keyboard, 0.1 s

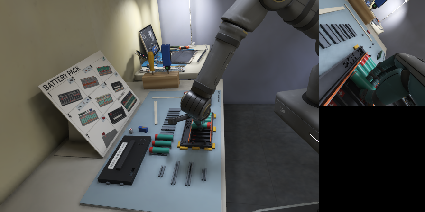R 91 437 693, 13 97 22, 16 -24 96, 14, tips 13 27 104, 17 53 105, 4 53 105. Base. Camera 481, -5 45 89, 99 12 0

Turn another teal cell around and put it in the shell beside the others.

> f1 i1 j1 x13
